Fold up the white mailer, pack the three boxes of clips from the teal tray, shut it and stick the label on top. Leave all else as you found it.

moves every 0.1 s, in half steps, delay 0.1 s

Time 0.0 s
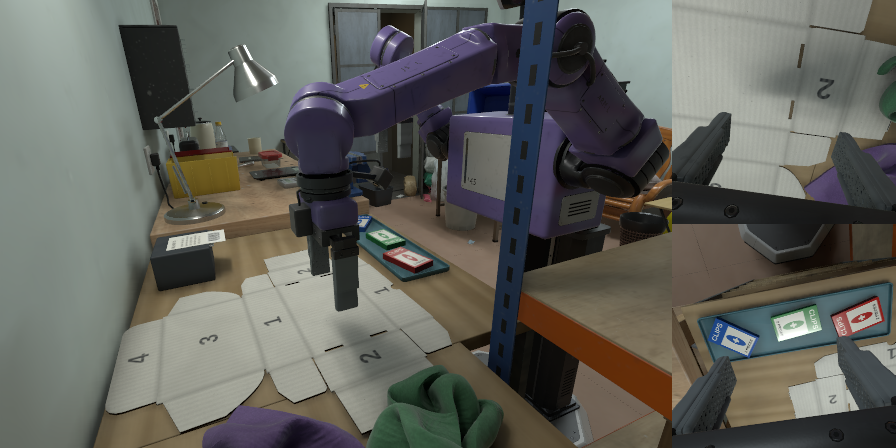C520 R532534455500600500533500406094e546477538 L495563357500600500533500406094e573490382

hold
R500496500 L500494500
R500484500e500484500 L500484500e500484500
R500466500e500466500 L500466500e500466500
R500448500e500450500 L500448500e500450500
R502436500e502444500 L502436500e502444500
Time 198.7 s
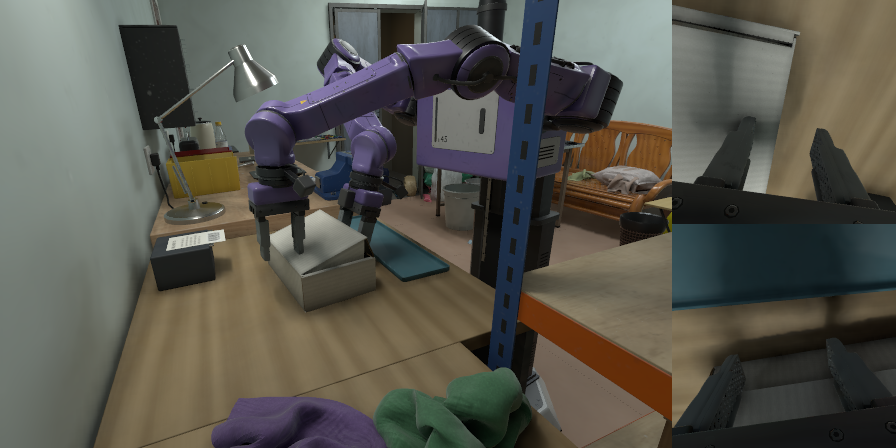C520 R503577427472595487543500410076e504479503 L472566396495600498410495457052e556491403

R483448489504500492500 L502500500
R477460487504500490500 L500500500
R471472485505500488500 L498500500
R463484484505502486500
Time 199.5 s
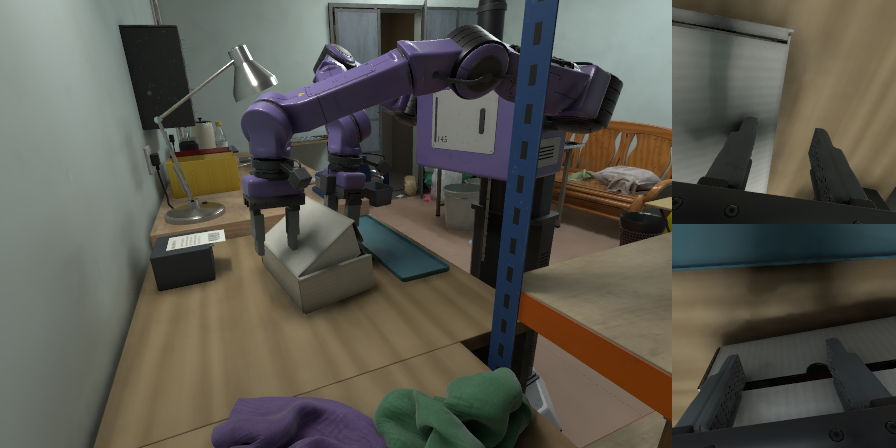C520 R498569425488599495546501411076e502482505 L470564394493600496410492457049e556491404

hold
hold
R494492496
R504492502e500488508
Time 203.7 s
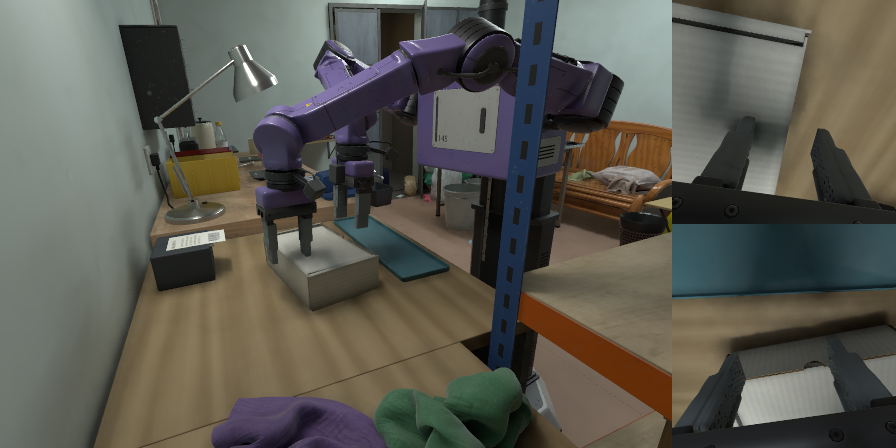C520 R505565429492600496547500412076e502479509 L475569397496600498412495453053e557488403

R492488504 L498504500
R480478511500498504460 L500486498
R435480513499484524460e499488520 L512468493502500498500
R386490511498468546461e497492520 L527452487502498496468
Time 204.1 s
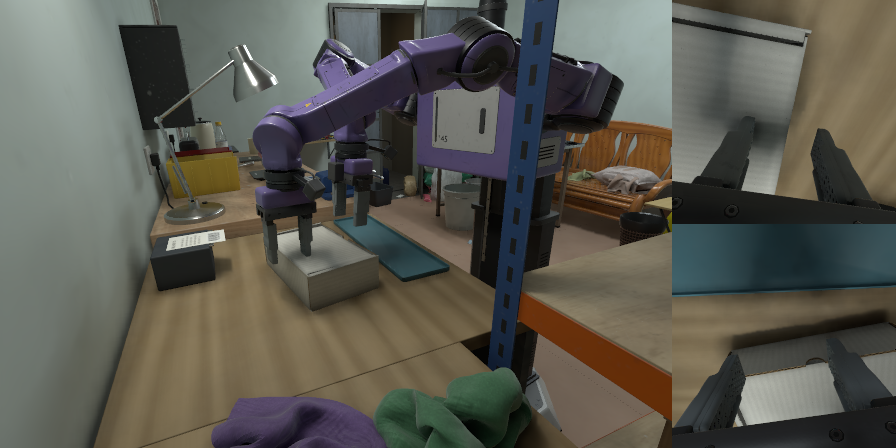C520 R503562430491599496547500412053e502477511 L475568397496600498412496453054e558487402

R358496508501454562500e495498516 L541446478504498494500
R352494507503446570500e495498516 L547450470504498494500
R356492506509442572500e493500514 L544456460
R364492506515438573500e493504512 L538464458e535468466
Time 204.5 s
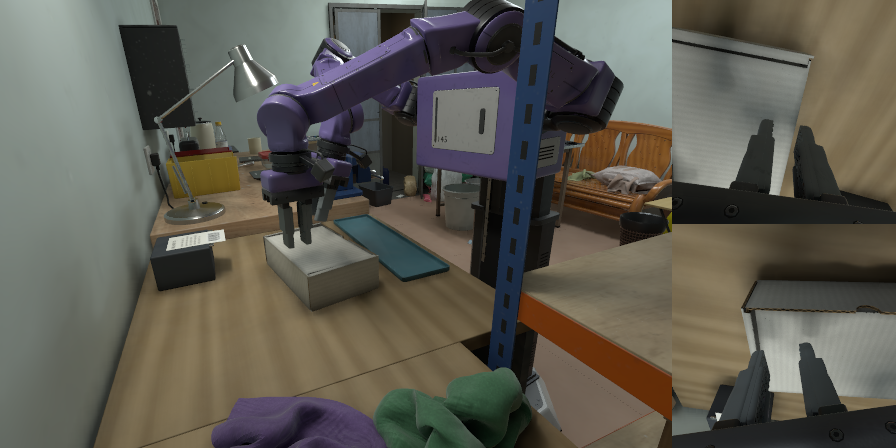C520 R479561432459591489566521427030e501477514 L482559393499600500412499452022e563479398

R376494506523436573500e492508508 L527476471
R386498507529434575500e492512504
R400504504535432576500e492516498 L504498498
R414510502539432576500e492520494
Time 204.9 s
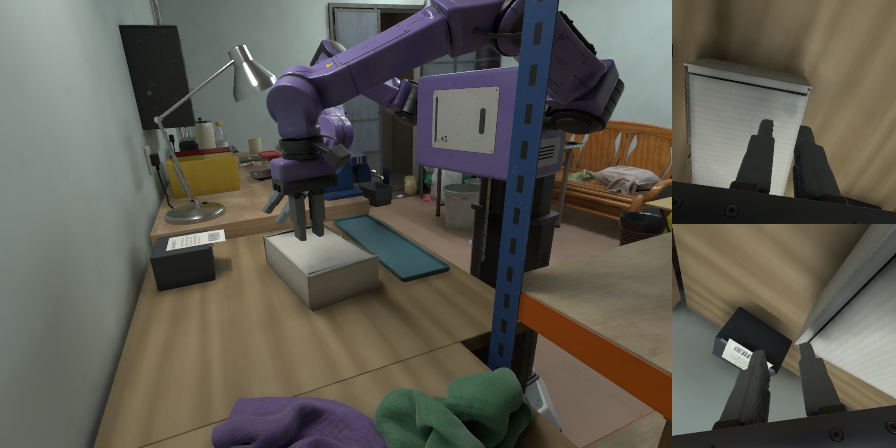C520 R458560433430568479570559460030e499478515 L486556389500600500412500452022e566476395

R434514499539438572500
R452514496537444566500
R472512493528456553500 L500500500
R484510493522468539500
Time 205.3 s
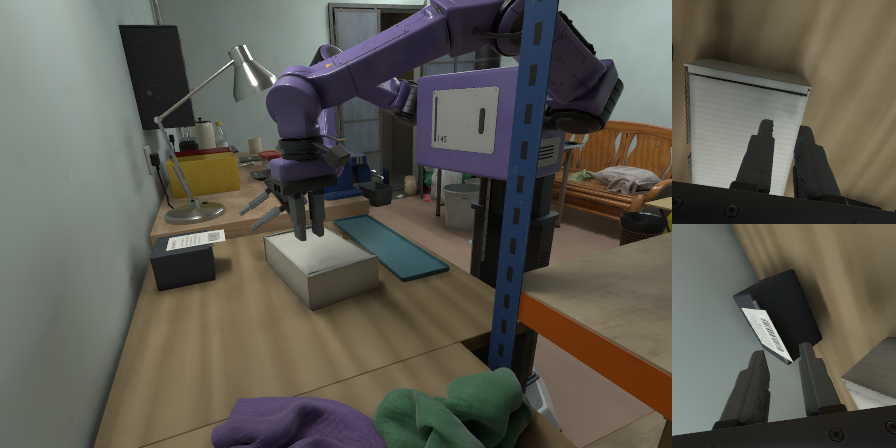C520 R446563433417540462542591503030e498482513 L486556389500600500412500452022e566476395

R492506496513482523500
hold
R500502500
hold
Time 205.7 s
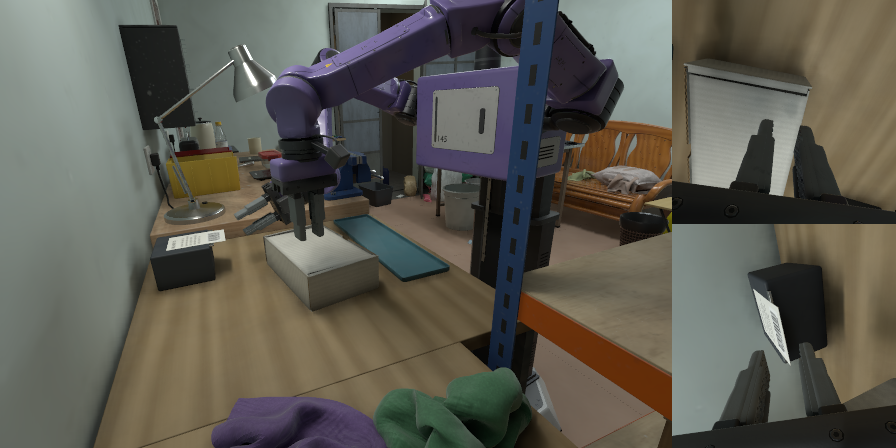C520 R445564432416534457532594511030e498483512 L486556389500600500412500452022e566476395

hold
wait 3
R502498502
hold
hold
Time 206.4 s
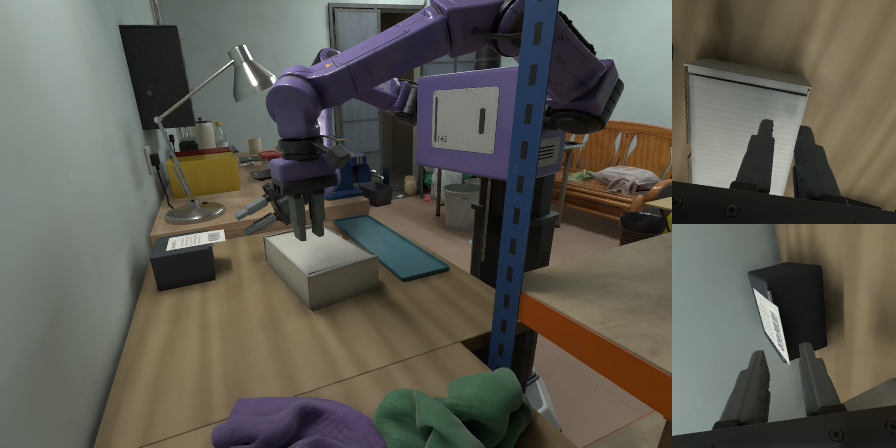C520 R445563432416534457532594511030e498483512 L486556389500600500412500452022e566476395

hold
R484504495
R469510489
R457514484
R453514484
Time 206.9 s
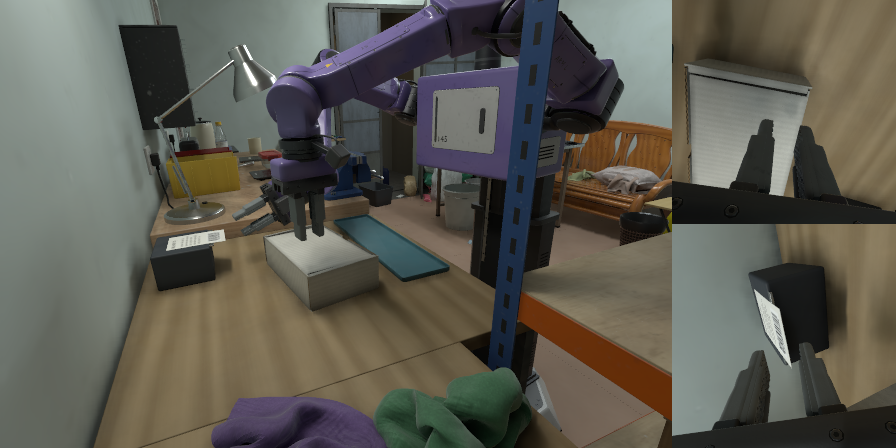C520 R442564431416534457532594511030e498485511 L486556389500600500412500452022e566476395

R455512484
R459510486
R474508491
hold
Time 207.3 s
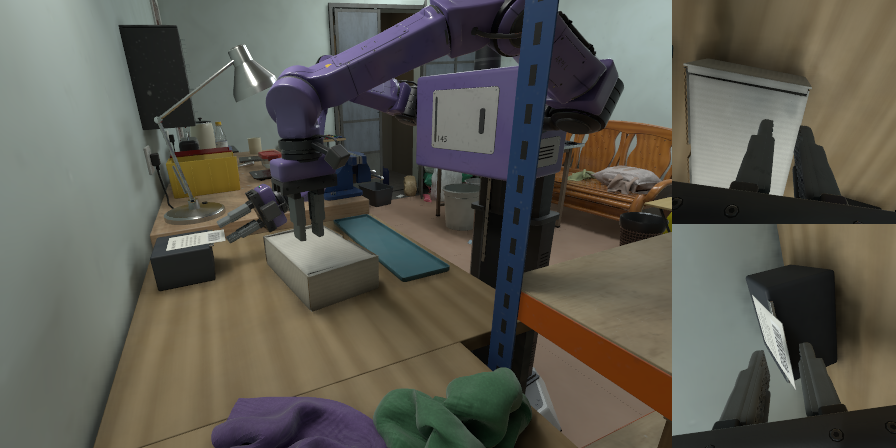C520 R434567429416534457533594511030e497489509 L486556389500600500412500452022e566476395

hold
R500498500500498500470
hold
hold
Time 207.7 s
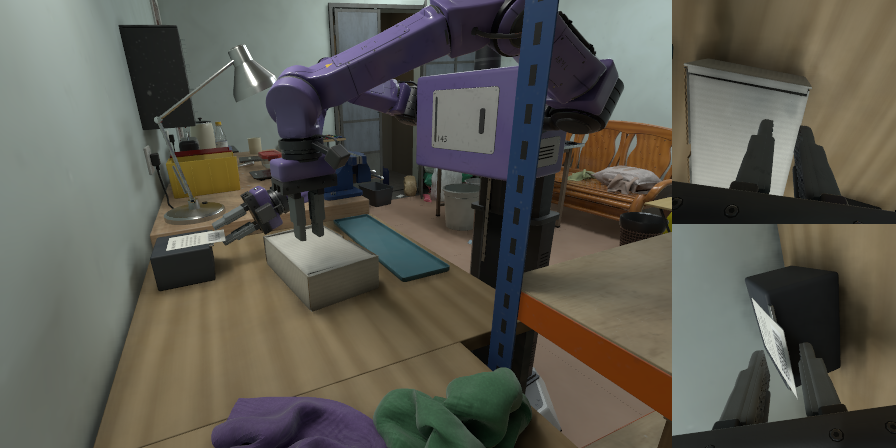C520 R433567428416534457532594511005e497489509 L486556389500600500412500452022e566476395

hold
hold
hold
R504510502
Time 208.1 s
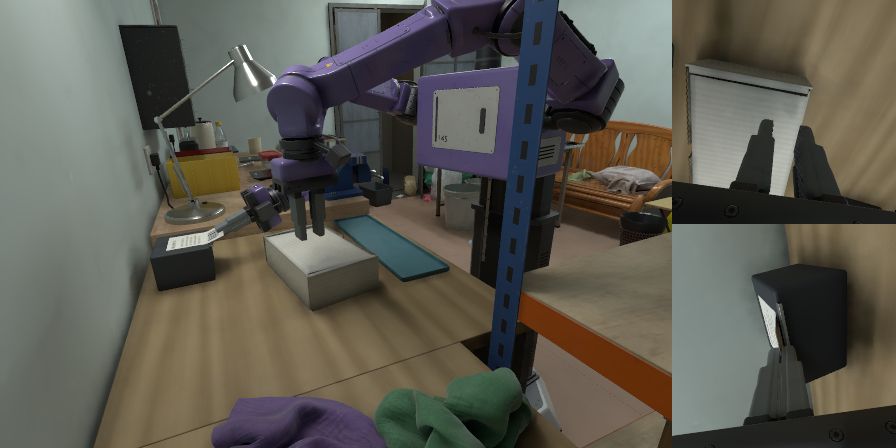C520 R433565428416532457530595510000e497489509 L486556389500600500412500452022e566476395

R506498502
R514482505
R531464511
R551446518
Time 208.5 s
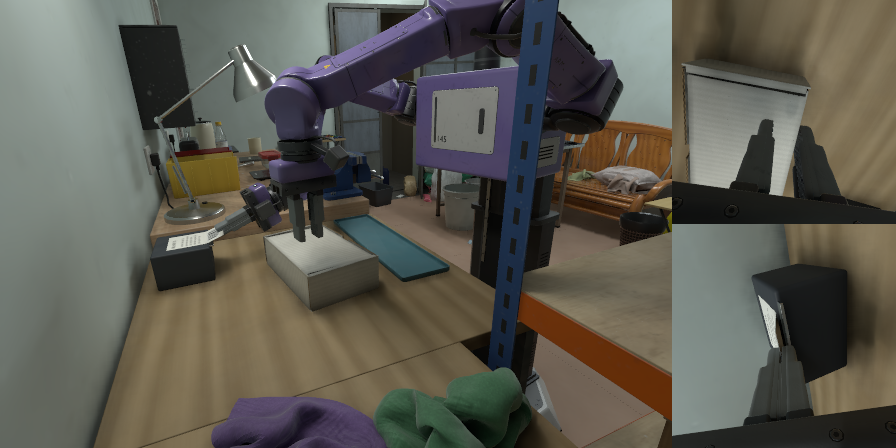C520 R435563429416534457532594511000e498486510 L485556388500600500412500452022e566476395

R565440521
R575444519e515446531
R588448504500498498500
R600448488500494498500
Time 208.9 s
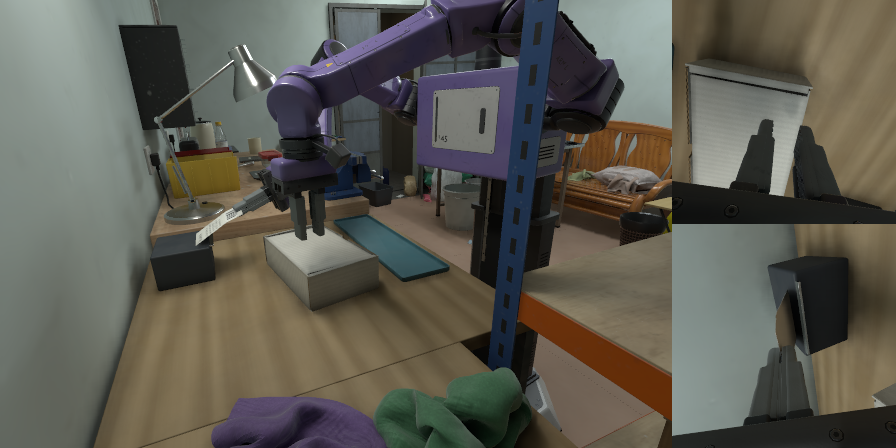C520 R449552431417534456533594511000e501476515 L486556389500600500412500452022e566476395

R613452469502490498500
R622460455502486498500
R628478444502486496500
R628498442502486496500
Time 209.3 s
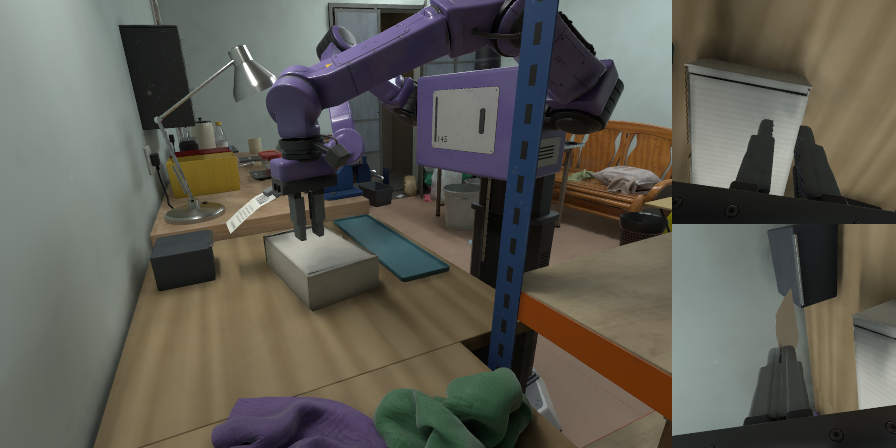C520 R468546425421536451533593514000e507469512 L486556389500600500412500452022e566476395

R618514449502486496500
R606524455502488496500
R586522464502490496500e514512457
R565518473502492498500
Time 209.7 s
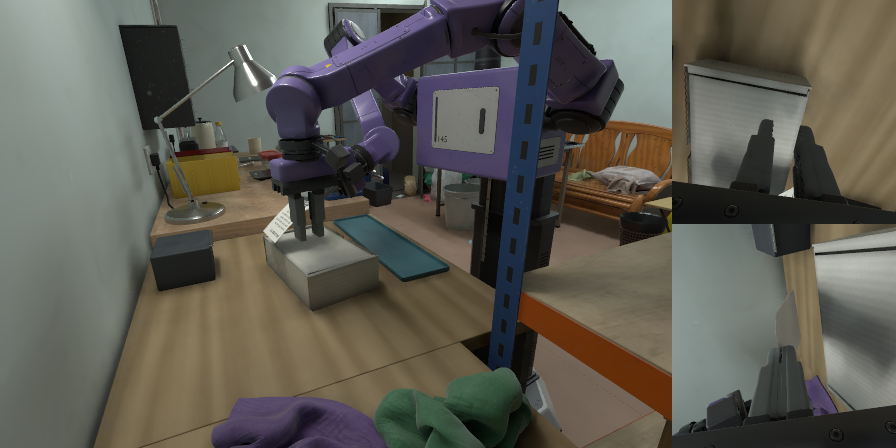C520 R487549417425538446534592518000e511469503 L486556389500600500412500452022e566476395

R537510482
R518506493
hold
hold
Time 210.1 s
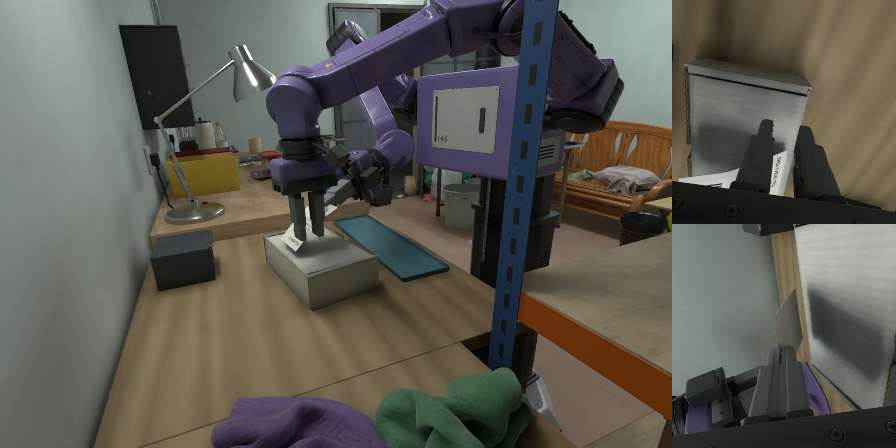C520 R491551414427539444534592519000e512470501 L486556389500600500412500452022e566476395

hold
R496512498 L500500500500500500492
R496526498
R502540500
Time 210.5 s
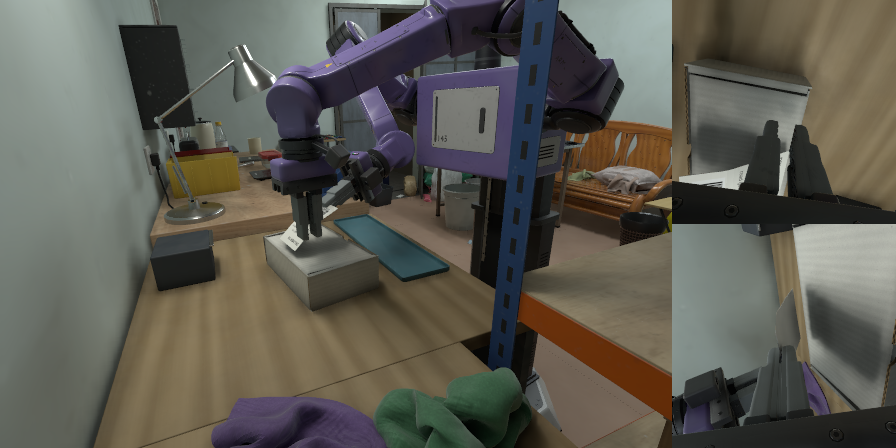C520 R491552414427539444534592519000e512471500 L486556389500600500412500452014e566476395

R512544505 L500500502
R516544509 L493504516
R519542511 L484510535498500502500
R514538509 L474518555498500504500
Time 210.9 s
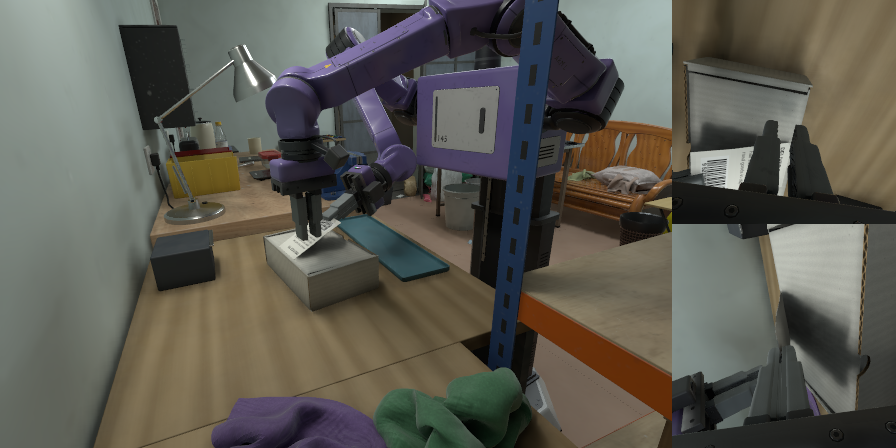C520 R493560415426539444534592519000e511475496 L485556391500600500412500452014e565477396

R510534506 L469526565498500504500
R504528504 L469534565498500504500
R502520502 L473542559
R502512502 L478546547498500502500
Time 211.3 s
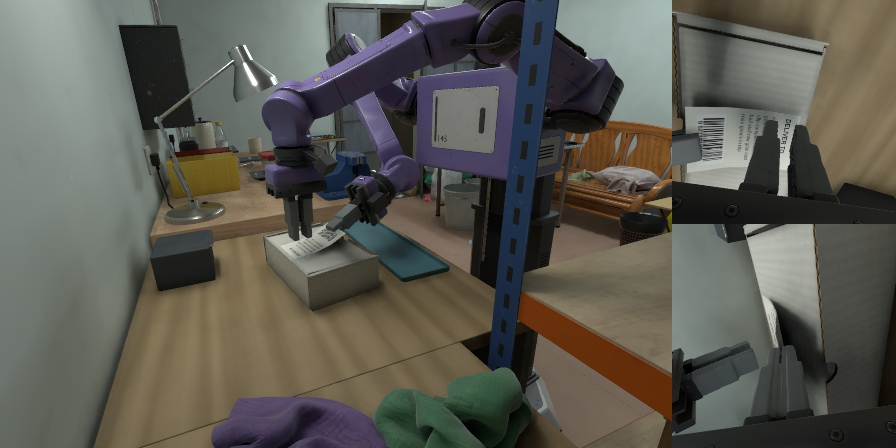C520 R494565416427539444534592519000e511478494 L480562402498600499412497452014e561480402

R502506500 L486546535
L493544520
R500500500500500500510 L496538508
R500498500500500500508 L500526502
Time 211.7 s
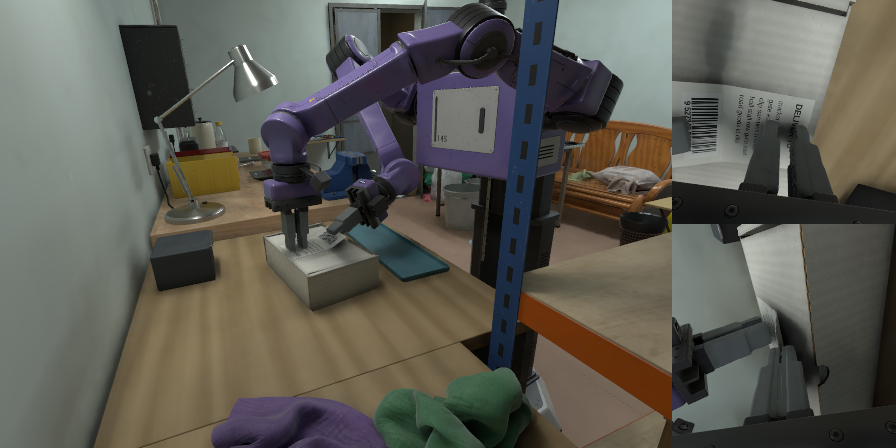C520 R495566416427539444534592519004e511479493 L478569406497600498412497452014e558484405

R500500500
hold
hold
R502500502e494502506
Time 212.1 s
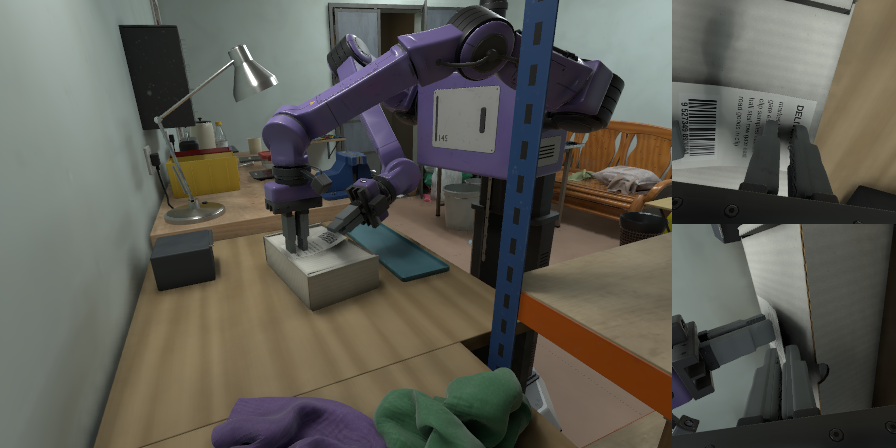C520 R495566416426538444534592519006e511479493 L478569406497600498412496452014e557484405

R510496506
R523490513
R533482519
R539470530502500496500
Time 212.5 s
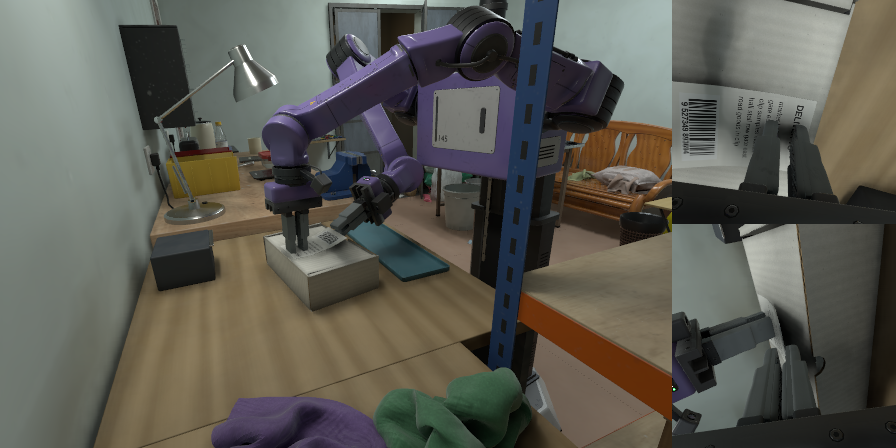C520 R500563419427539444534592519006e511478494 L478569406497600498412496452014e557484405

R534462545504500490500 L500514502
R503460564511500479500 L500502502
R472466583519500467540e470440629 L506490506
R450468596522500459540e467446662 L531488519
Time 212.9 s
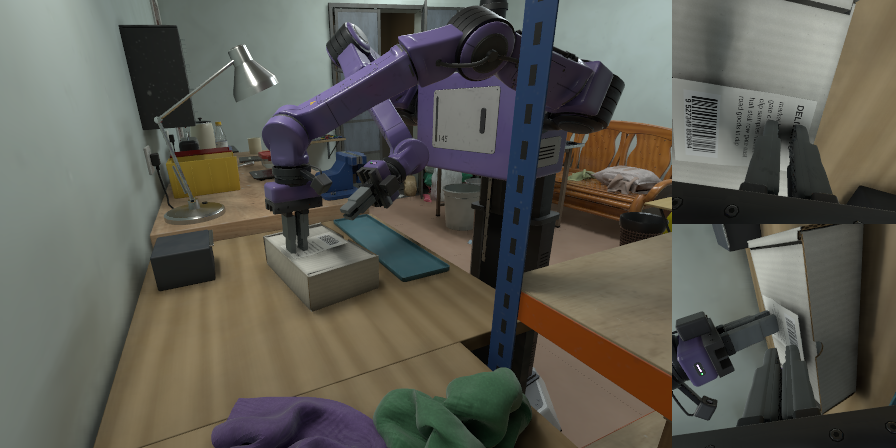C520 R501558428431549447543587524008e510468506 L478569406497600498412497452014e558484405

R446468600524500457540e476456675 L555490532
R449466602524500457521e494466670 L555508530
R450466598524500455500e507476660 L535524516
R452470592522500457500e514488642 L512526503
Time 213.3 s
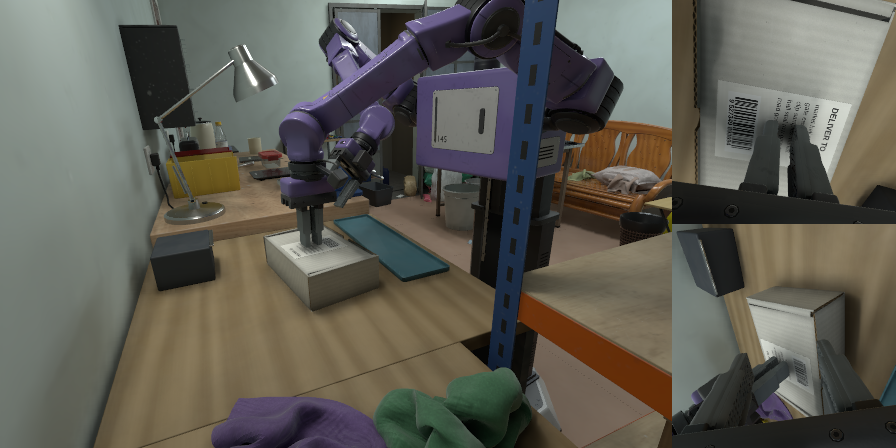C520 R492552446446572456563569535060e507462536 L486569411497600498412496452014e562476405

R455474578518500461500e515502615 L502514500
R468484551513500473500 L502502500
L508488502
L533484517
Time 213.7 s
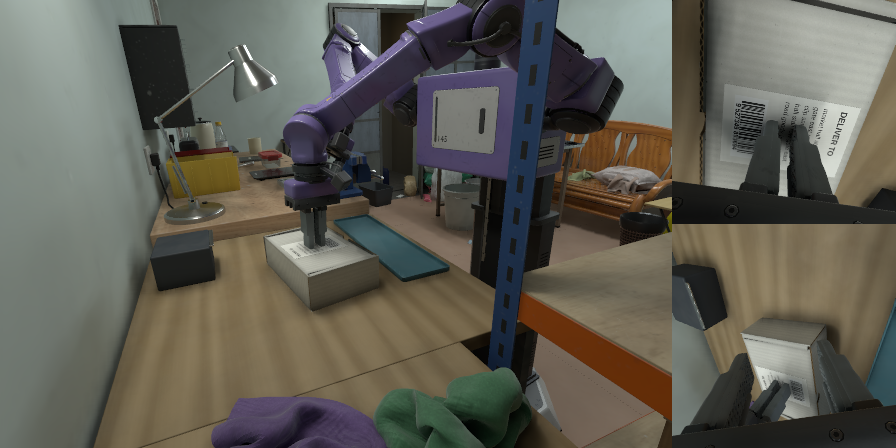C520 R486549457461584462574553540060e509462551 L486569411497600498412497452014e562475404

R500498502 L553488530
L551510530
L531528519
L508530506
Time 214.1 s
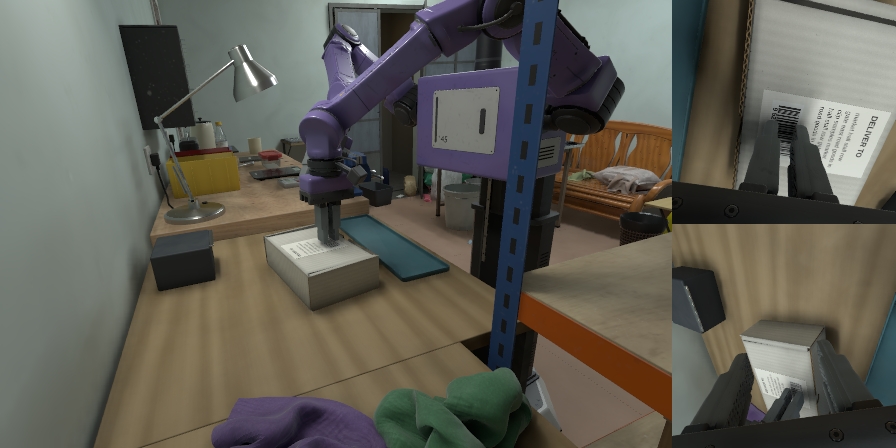C520 R486548457461584462574553541060e509462551 L494570416496600498412496452014e566470405

L500516500
L500498498
R496502498 L502476498502500500540
L508444496500500500540
